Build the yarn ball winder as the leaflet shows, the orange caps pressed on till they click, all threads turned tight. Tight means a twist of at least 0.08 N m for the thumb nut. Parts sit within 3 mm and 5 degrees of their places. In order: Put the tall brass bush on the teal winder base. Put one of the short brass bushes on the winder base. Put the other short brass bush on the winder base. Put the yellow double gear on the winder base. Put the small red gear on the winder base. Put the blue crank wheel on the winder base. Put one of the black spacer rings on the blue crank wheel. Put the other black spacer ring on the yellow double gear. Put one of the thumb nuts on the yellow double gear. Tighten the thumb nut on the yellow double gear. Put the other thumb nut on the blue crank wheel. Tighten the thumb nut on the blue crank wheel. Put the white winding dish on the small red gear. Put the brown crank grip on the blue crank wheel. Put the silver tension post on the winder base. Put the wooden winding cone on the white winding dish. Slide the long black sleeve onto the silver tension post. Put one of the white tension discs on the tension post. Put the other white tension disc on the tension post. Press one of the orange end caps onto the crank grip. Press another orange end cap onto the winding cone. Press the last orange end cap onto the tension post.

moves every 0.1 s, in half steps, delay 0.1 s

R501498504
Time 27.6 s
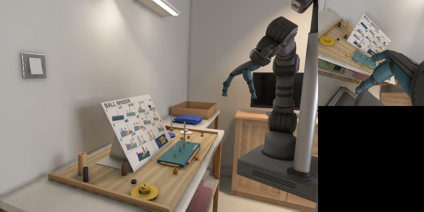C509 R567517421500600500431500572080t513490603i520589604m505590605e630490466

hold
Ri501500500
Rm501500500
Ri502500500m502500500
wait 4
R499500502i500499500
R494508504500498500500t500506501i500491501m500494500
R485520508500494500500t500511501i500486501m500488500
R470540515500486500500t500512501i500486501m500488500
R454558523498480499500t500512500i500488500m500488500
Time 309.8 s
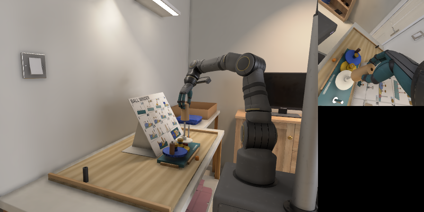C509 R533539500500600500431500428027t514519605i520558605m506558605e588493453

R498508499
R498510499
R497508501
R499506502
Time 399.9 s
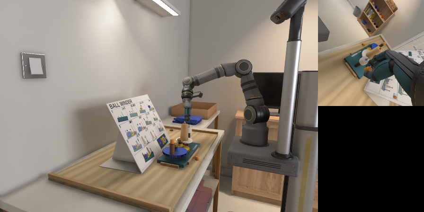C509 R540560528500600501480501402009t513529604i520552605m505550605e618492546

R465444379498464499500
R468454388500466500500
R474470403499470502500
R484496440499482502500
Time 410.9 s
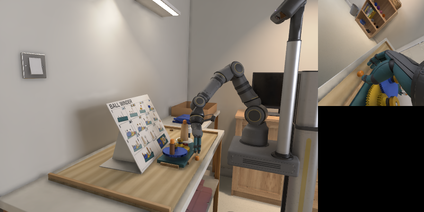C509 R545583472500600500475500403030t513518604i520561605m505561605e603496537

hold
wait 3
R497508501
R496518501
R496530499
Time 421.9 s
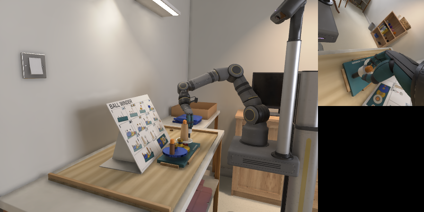C509 R541568517500600500510500400034t513517605i520565605m505562605e609499554

Ri500500501m500504500
Rm500501500
Ri500498500
hold
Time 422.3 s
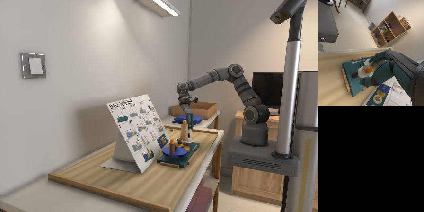C509 R541568517500600500510500400051t512508605i520572606m505572605e609499554

hold
R499498502
R499490502
R499480502
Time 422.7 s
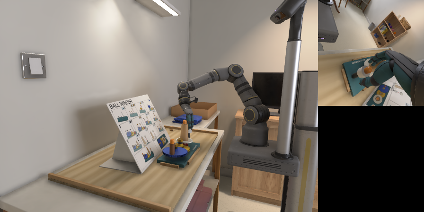C509 R541568517500600500510500400051t512507605i520571605m505571605e609499554

R500460500
R502442501
R499422502
R499410502
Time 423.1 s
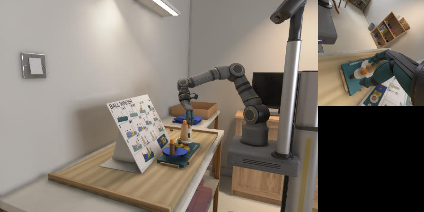C509 R541561517500600500510500400051t512507605i520571605m505571605e611497552

R499410502
R502418501
R502440501
R500462500
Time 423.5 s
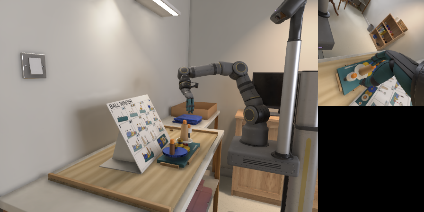C509 R541545517500600500510500400051t512507605i520571605m505571605e613495548

R500482500
hold
hold
hold
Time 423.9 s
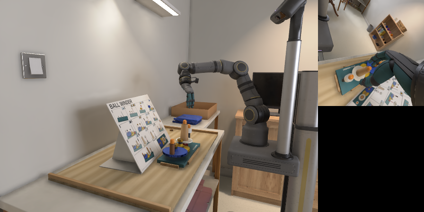C509 R541540517500600500510500400051t512507605i520571605m505571605e613495548

hold
hold
hold
hold
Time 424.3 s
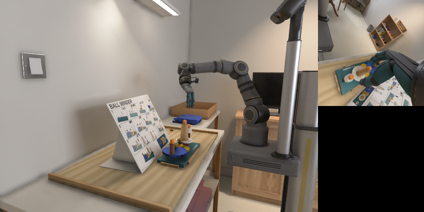C509 R541540517500600500510500400051t512507605i520571605m505571605e613495548

hold
hold
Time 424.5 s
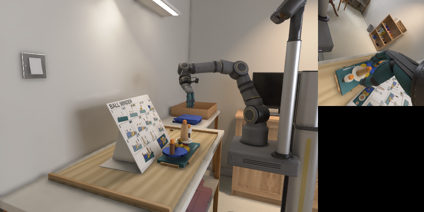C509 R541540517500600500510500400051t512507605i520571605m505571605e613495548

R499498502
done
